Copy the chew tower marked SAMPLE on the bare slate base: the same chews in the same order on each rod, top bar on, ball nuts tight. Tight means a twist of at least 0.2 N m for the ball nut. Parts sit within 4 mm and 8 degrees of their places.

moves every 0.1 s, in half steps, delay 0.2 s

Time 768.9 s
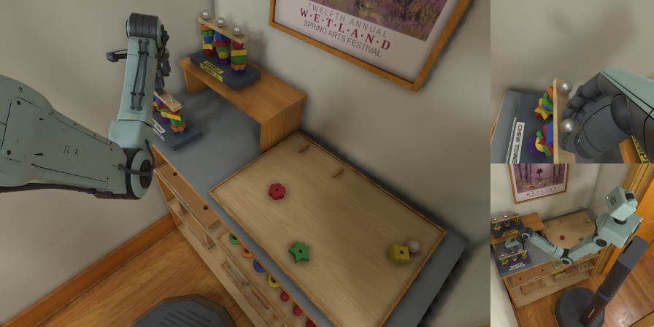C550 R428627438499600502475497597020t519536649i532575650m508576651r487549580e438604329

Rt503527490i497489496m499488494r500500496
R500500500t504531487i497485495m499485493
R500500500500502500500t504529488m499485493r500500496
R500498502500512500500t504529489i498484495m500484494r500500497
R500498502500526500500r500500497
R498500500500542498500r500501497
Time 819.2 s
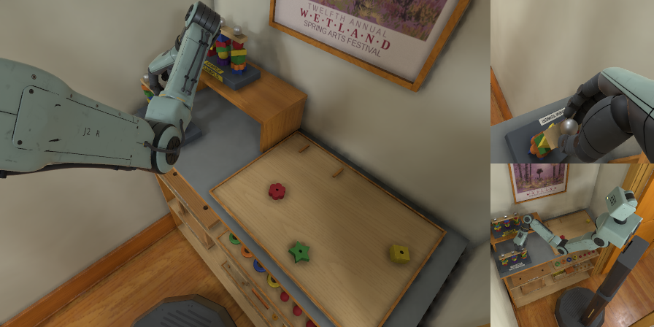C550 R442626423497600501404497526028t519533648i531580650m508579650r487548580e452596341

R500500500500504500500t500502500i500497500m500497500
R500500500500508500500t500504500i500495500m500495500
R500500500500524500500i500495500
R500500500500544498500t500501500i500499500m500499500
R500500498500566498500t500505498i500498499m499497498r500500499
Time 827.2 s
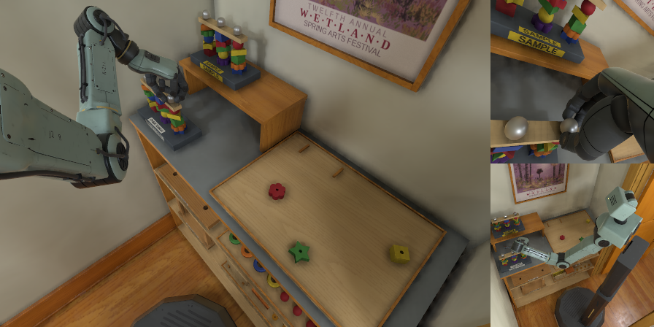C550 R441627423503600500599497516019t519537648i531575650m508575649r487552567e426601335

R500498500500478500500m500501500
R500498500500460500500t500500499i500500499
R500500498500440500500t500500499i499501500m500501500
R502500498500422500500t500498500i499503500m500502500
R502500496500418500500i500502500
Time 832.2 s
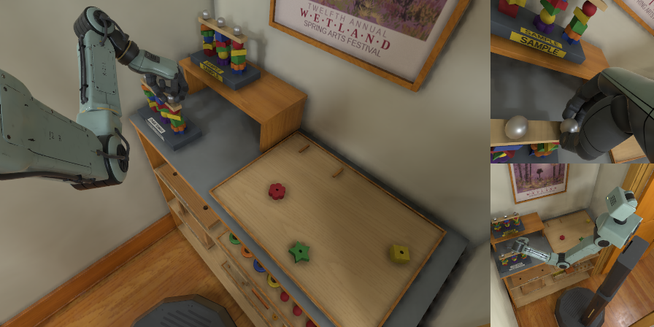C550 R441627423502600501599498516018t519538648i531575650m508575649r487551568e426601335

hold
R500498500500498500500t501506499i499497499m500498499
R500498500500494500500t499500500i499500500m499500500
R502498500500482500500t500499500i500501500m500501500
R502498500500464500500t500499500
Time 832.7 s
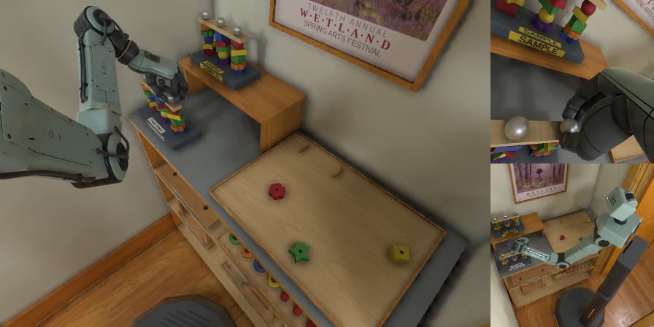C550 R441627423503600500598497518020t519537648i531576650m508575649r487551568e426601334

R500500498500444500500i500501500m501501500
R500500496500426500500t500499500i500502500m500502500
R500500496500418500500m500502500
R502500498502418500500t499499500m500502500
R502500500502422502500i500501500m500501500r500499501
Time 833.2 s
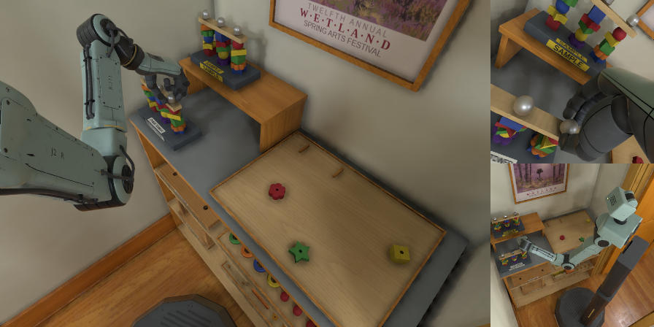C550 R441626423502600501579498562024t519535648i531577650m508578649r487551568e429606325

R500502500500424502500t500499500i500501500r500498505
R500502500500426502500i500501500r500499506
R502500498502426502500r500499506
R502500498502426502500t500499500r500499505
R502500500500426502500r500499505
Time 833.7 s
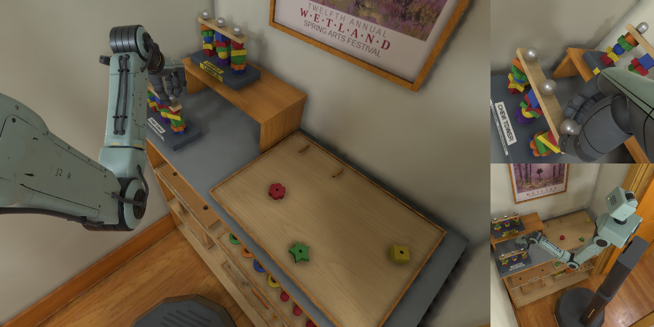C550 R441626423501600502509498600026t519534648i531579650m508579649r487550574e438610315

R500500502500426502500
R500500500500424502500r500500502
R502500500500420502500r500500501
R502500502500418502500r500500501
R502500502498416502500
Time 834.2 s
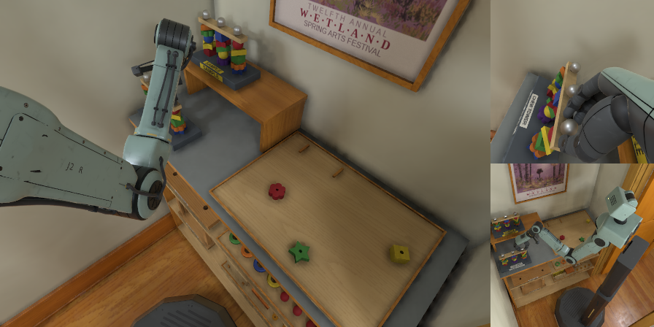C550 R441627423500600502447498585027t519533648i531579650m508579649r487549579e444608321

R502500500498420502500
R500498500498432502500
R498498500498454502500
hold
hold
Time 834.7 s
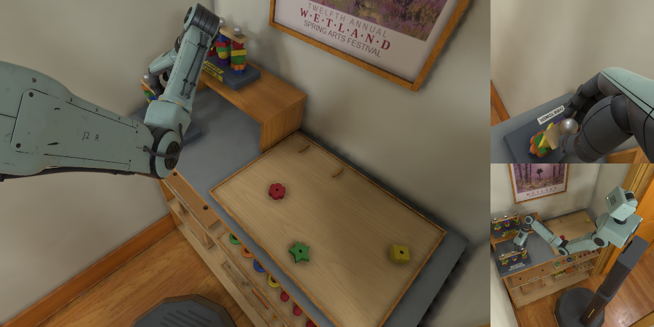C550 R442627423498600501405497530027t519533648i531579650m508579649r487549580e452598338

R500498498500500500500
hold
hold
R500502500498502500500t500503500i500497500m500498500
R500502500498508500500t500504500i500496500m500496500
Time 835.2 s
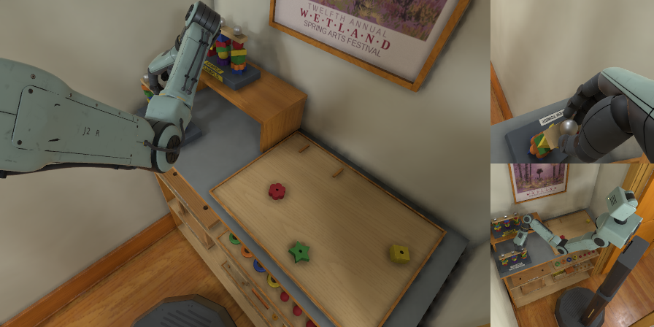C550 R441626423497600501403497526027t519533648i531579650m508579649r487549580e452596341

R500500500500526500500i500496500
R500500498502544500500t500501500i499500500m500501500
R500500498500564500500t501507498i499498499m500499499r500500498
R498500498500580500500t502514496i499495498m500496498r500500496
R498500498502584498500t502517495i499492497m500493497
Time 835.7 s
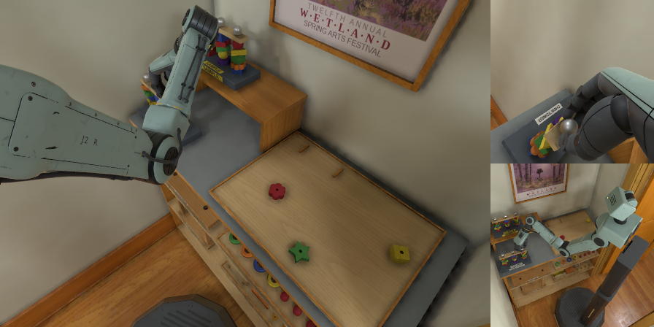C550 R442627423498600501413498549022t519535649i530576650m508577649r487549579e451599336

R498500500502580498500r500500496
R498500500500578500500i499491498m500493498r500500497
R498498502500576500500t503515496r500500497
R498498502502574498500r500501497
R498500500502574498500r500501497
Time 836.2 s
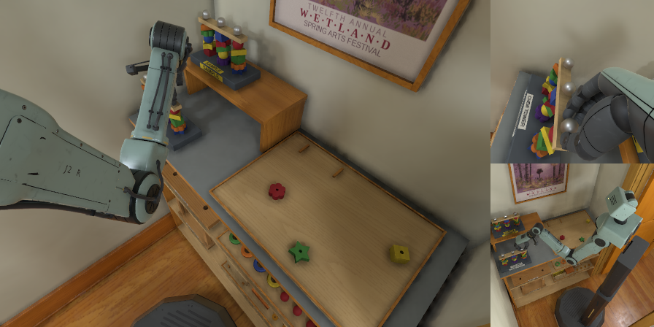C550 R442627423499600501479498598018t518538648i531575650m508575649r487549573e442609318

R498500500500574498500
R498500502498574498500r500501497
R498500502500574498500
R498500502500576498500
R498500502498578498500t503514496i499493498m499495498r500501499
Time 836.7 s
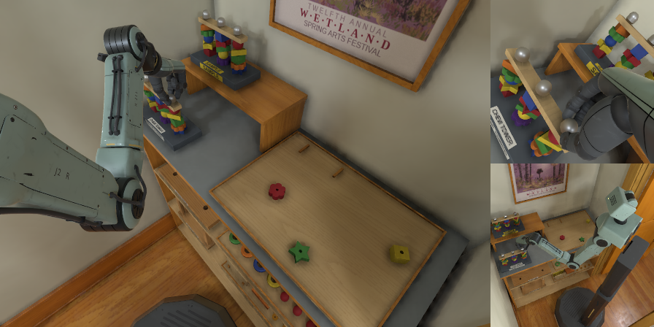C550 R441627423500600502542498591018t518538648i531575650m508575649r487550569e436610316

R500500502498580498500t504513496
R500500502498584498500
R500500502498574500500
R500500502498560500500
R500498502498534498500t503516496i498491497m500494498
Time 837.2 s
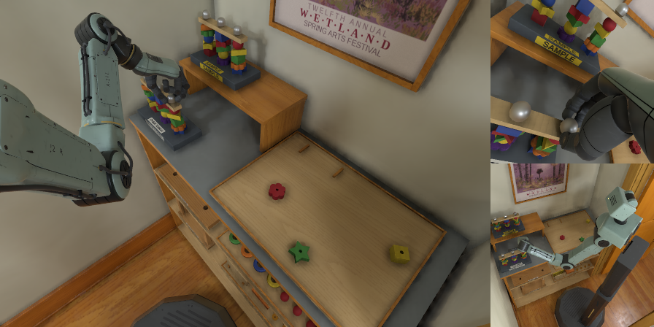C550 R441627423502600502593497537018t519538648i531575650m507575649r487551568e428605327

R500498502498512500500
R502498500498502500500
hold
Rt503513496i499493498m500496498
R500498500500498500500t501505499i499498499m500498499
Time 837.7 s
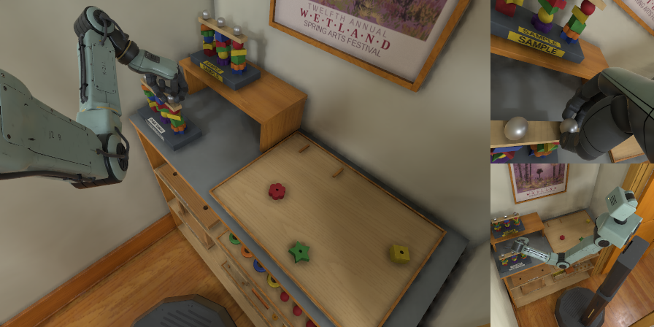C550 R441627423503600501599497516018t519537648i531574650m507574649r487551568e426601335

R502498500500492500500t499500500i500501500m500501500
R502498500500476500500t500499500
R500498500500458500500i500501500m500501500
R500502498500438500500t500500499m500501500
R502502498500422500500t500499500i500502500m500503500
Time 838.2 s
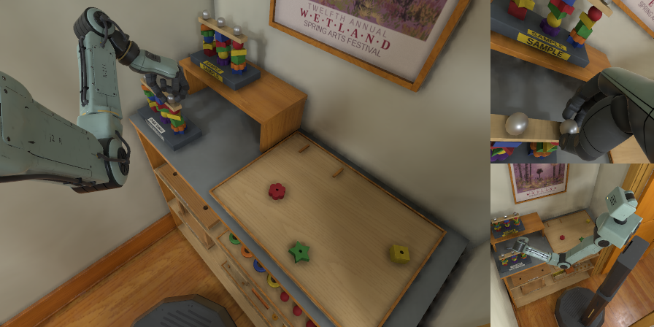C550 R441626423503600501596497529022t519535649i531576650m507576649r487551568e426602333

R502500498500418500500t500498500
R500500498500420502500m500501500
R500500498500422502500
R502502498502424502500i500501500r500498504
R502502500502426502500m501501500r500497507
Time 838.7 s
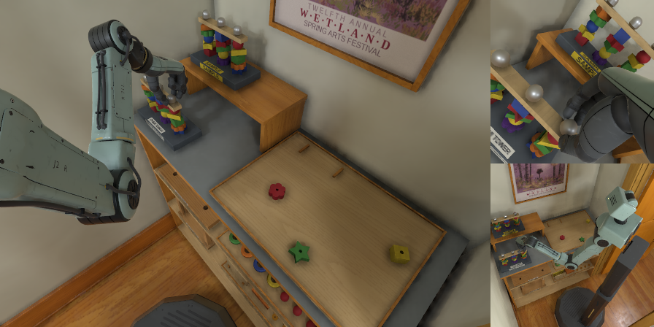C550 R441626423502600501546498589026t519533648i531578650m507578649r487551568e434610317

R500500500502426502500r500497508
R500500500500426502500t501499500i500501500m501501501r500499507
R502500500500426502500m500501501r500500505
R502500500500426502500
R502502500500424502500
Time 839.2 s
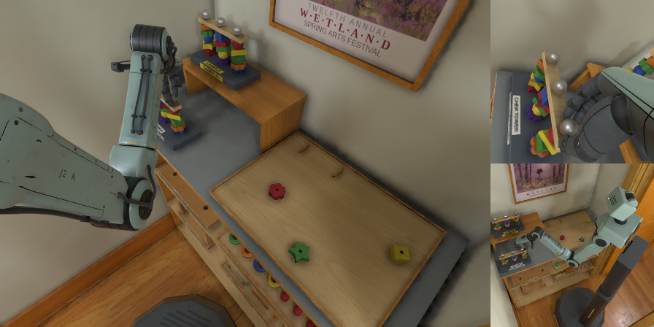C550 R441627423501600502484498599027t519533648i531579650m508579650r487548577e440610316

R502500500498420502500
R500500500498416502500
R500500502498414502500
R502500502498424502500
R500498500498440502500
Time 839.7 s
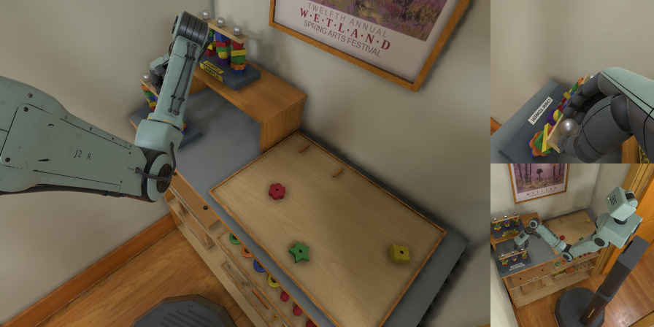C550 R442627423499600502415498553028t519532648i531580650m508580650r487548579e450601333

R500498498498462502500
hold
hold
hold
R500500500500504500500m500499500
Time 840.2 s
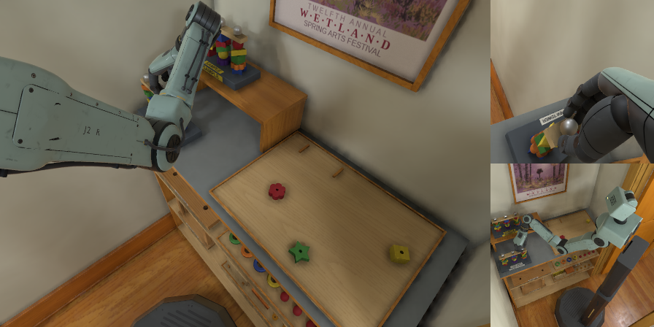C550 R442627423498600501403498525028t519532648i531580650m508580650r487548579e452596341

R498500500500510500500t500504500i500496500m500495500
R498500500500526500500
R500500500500544500500t500504500i500495500
R500500498500564500500t500501500i499499500m500499499
R498500498500578500500t501508498i499497499m500496498r500500498
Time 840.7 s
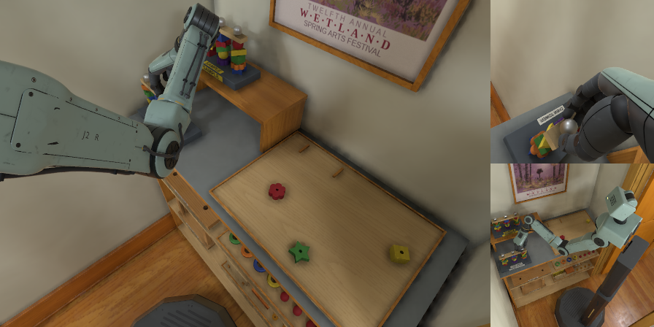C550 R442627423498600501410498544022t519535649i531576650m508576650r487548579e451599336

R498500498502582500500t502515496i498494498m500492497r500500496
R498500498502582500500t502517495i499492498m499491497
R498500500500580498500t502517495i499492498m499490497r500500496
R498500500500576498500r500500497
R498498500502574498500r500500497
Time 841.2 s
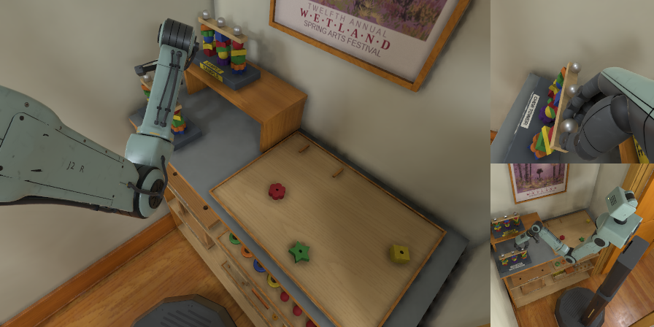C550 R441627423498600502459498591018t519537648i531575650m508575650r487548575e445607322

R498498500500572498500t502514496m500492497r500501497
R498500500500572498500t502513497i499494498m500493497r500501497
R498500500500574498500t501511497r500501497
R498500500500574498500i499495498m500494497r500501497
R498500502498576498500t501510498r500501498
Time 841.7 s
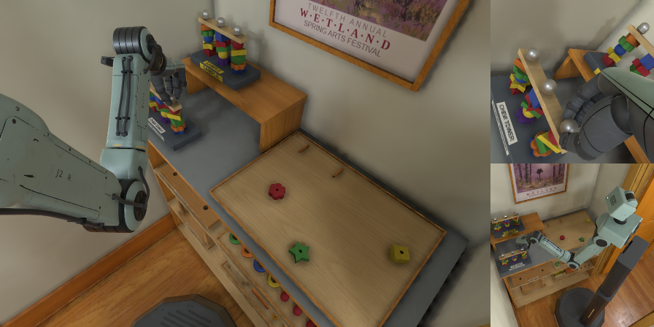C550 R441627423500600502535498594018t519537648i531575650m508574650r487549570e436610315

R498500502498578498500t501509498i499495499r500502499
R498500502498582498500t501510497m500494498r500502499
R498500502498584498500
R500500500498574500500
R500498500498558500500
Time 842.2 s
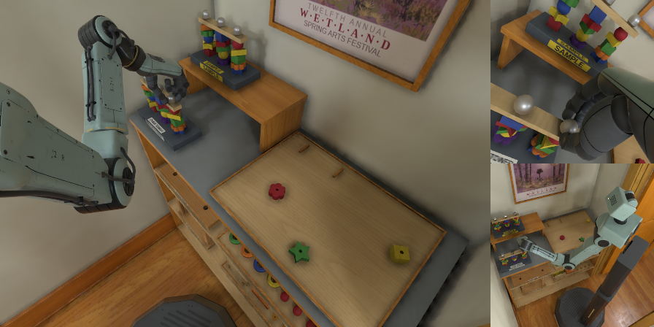C550 R441627423502600502587498550019t519537648i531574650m508574650r487552568e430607324

R500498500498534498500
hold
hold
hold
R500498500500498500500t501505499i499498499m500497499
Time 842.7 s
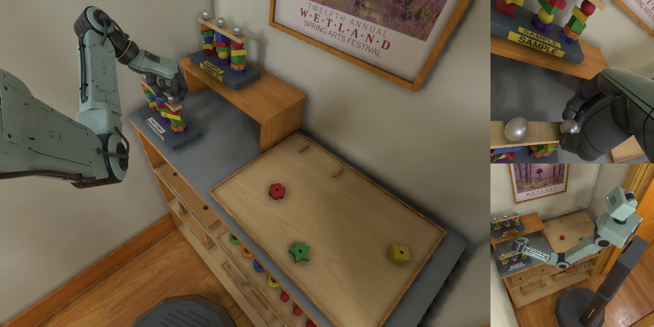C550 R441627423503600501599497516019t519537648i531574650m508574650r487552567e426601335

R500498500500492502500t500501500i500499500m500499500
R500498500500474502500t500499500i500501500m500501500
R500498498500456500500
R500500498500436500500t500499500i500501500m500501500
R500500498500420500500i500501500m500501500
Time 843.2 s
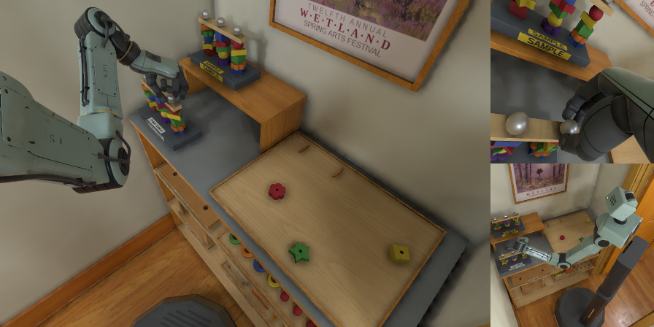C550 R441627423502600501594498534022t519535648i531576650m508576650r487552567e427604330

R500500498500418500500t500497500i500503500m500503500
R500500498502420500500t500498500i500502500
R502500498502422502500t500499500
R502502498502426502500i500501500m500502500r500498505
R502502500502426502500r500496508
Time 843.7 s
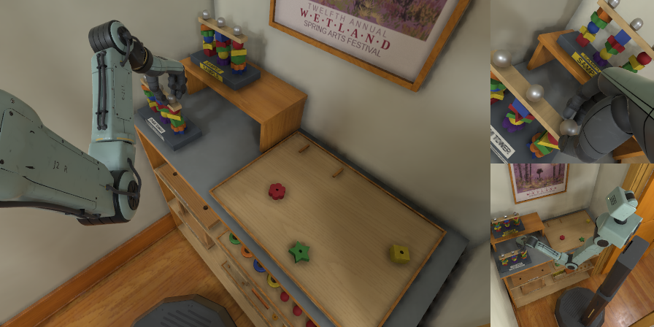C550 R441626423502600501545498590027t519533648i531578650m508579650r487552567e435610317

R500500500500426502500r500497508
R502500500500426502500t501500500m500500499r500499507
R502500500500426502500
R502500500500426502500r500500503
R502500500500422502500
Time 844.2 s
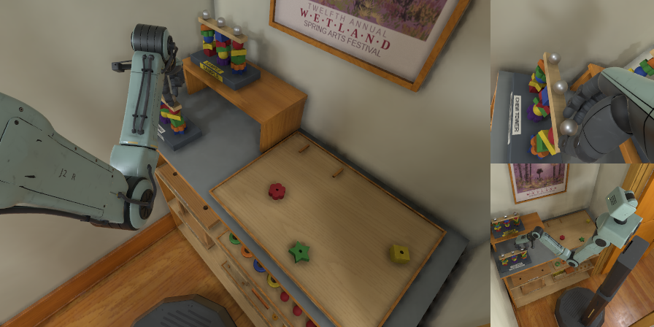C550 R441626423500600502475498597028t519533648i531579650m508580650r487549578e442609318

R502502500500420502500
R502500502498418502500
R502500502498416502500
R502500502498426502500
R500498500498440502500
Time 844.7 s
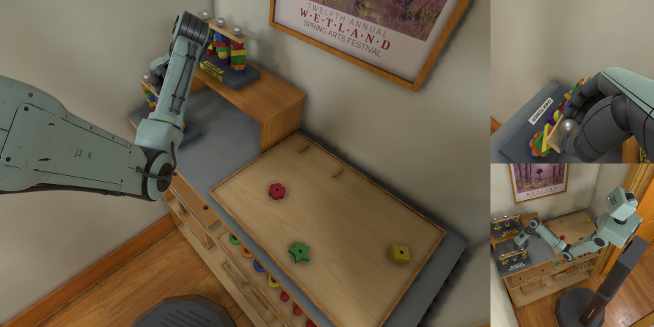C550 R442627423499600502415498552028t520533648i531579650m508580649r487548579e450601333

R500498498498464502500
hold
hold
hold
R500500500500504500500t500501500i500498500m500499500
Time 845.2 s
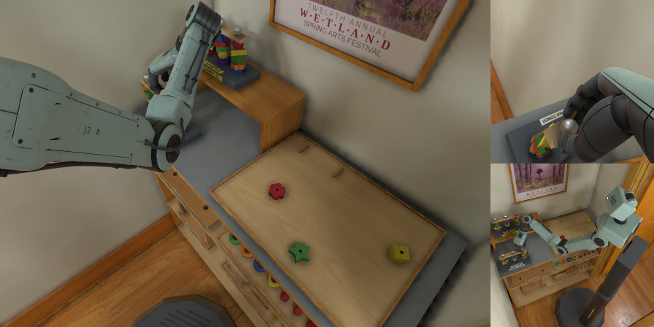C550 R442627423497600500403497526028t520533648i531579650m508580649r487548579e452596341

R500500500500510500500t500504500i500495500m500496500
R500500500500526500500
R500500498500544500500t500504500m500496500
R498500498500564500500t500505499i499498499m500499499
R498500498500578500500t501511497i498494498m500496498r500500497
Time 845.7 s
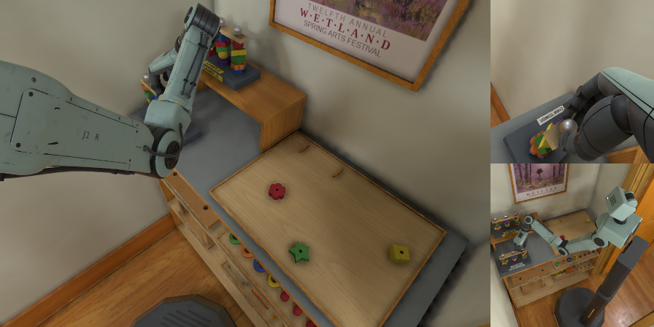C550 R442627423498600501408497540022t519535649i531575650m508576650r487548579e452598338

R498500498502582498500t502516495i498492497m500494497r500500496
R498500500502582498500t503516495
R498500500500580500500t503517495i499490497m500492497r500500497
R498500500500576500500t503516495r500500497
R498500502500574498500r500500497
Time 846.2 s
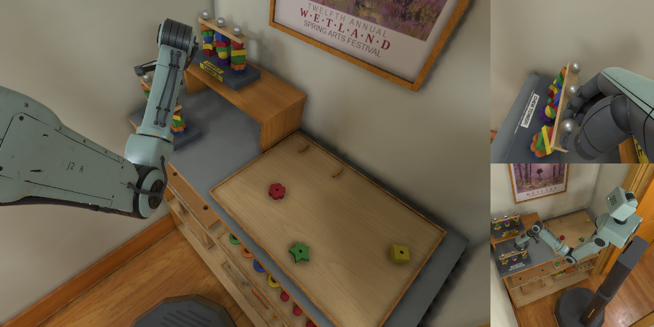C550 R441627423499600502459498591018t519538648i531575650m508576649r487548576e445608322

R498498502500572498500r500501497
R498498500500572498500r500501497
R498500500500574498500
R498500502500574498500m499493498r500501497
R498500502500574498500
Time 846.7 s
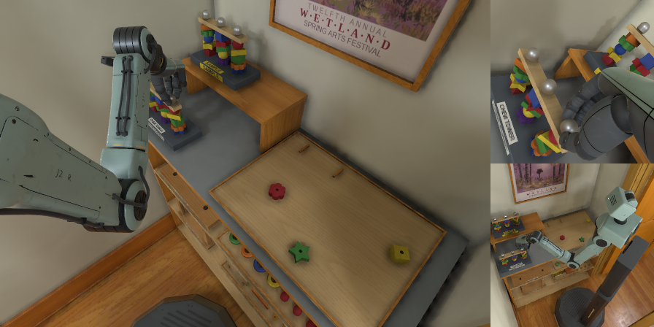C550 R441627423500600502529498596018t519538648i531574650m508575649r487549571e437610315

R498500502498578498500
R500500502498582498500t502515496i498491498m500494498r500502499
R500500502498584498500
R500500502498574498500t502514496i498492498m500495498
R500500500498558500500t503513496i498493497m500496498
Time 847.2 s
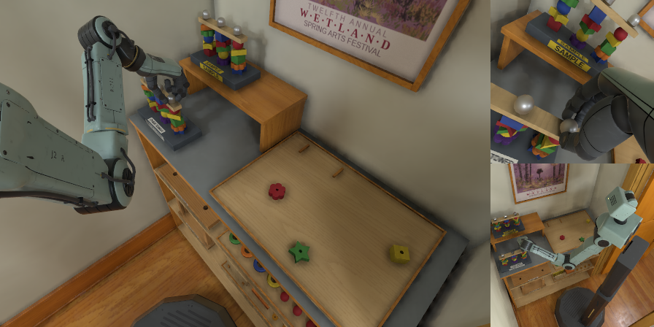C550 R441627423502600502587497550018t519538648i531574650m507574649r487551568e430607324

R500498500498534500500t503512497i499494498
Rt502510497i499494498m500497499
R500498500498502500500t502509498
Rt502508498i499495498m500498499
Rt502506499i499496499
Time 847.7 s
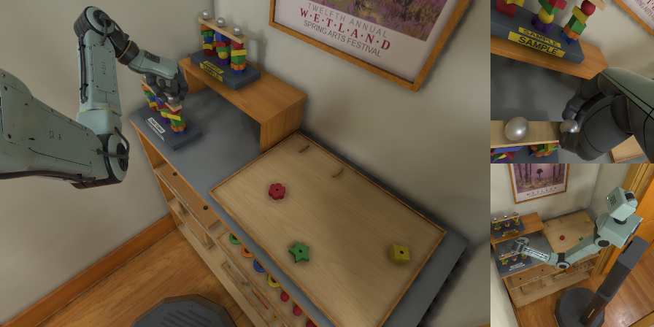C550 R441627423503600501599497516018t519537648i531574650m507575649r487552568e426601335

R500498500500496500500t501503500i500499500m500499500
R500498500500492500500t500500499i500500501m500500501
R500498498500478500500t500499500i500501500m500501500
R500500498500458500500
R500502498500438500500t500499500i500501499m500501499
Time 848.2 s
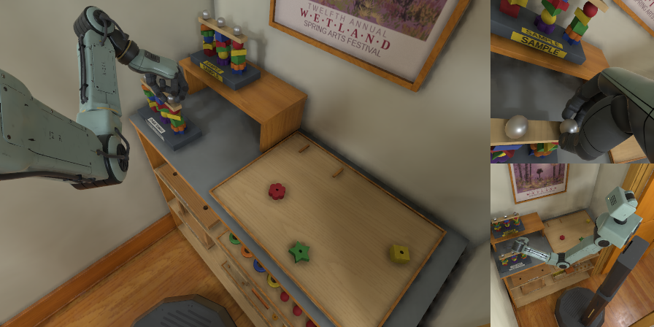C550 R441626423503600501597497524021t519536648i532576651m507576650r487552568e426602333

R500500498500424500500t500498500i500502500m500503500
R500500498500420500500t500497500m500503500
R502500498502422502500t500498500i500502500r500500501
R502500498502424502500i500502500r500498505
R502500498502426500500i499502500r500499506
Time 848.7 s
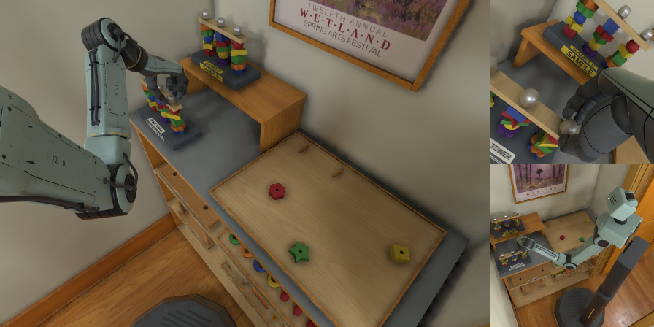C550 R441626423502600501560498580027t519533648i531578650m507579649r487552568e433609319

R502502498500428502500m501501500r500499506
R500502498500430502500r500499506
R502500500502434502500r500498505
R502502502502440502500r500498504
R502502500500458502500
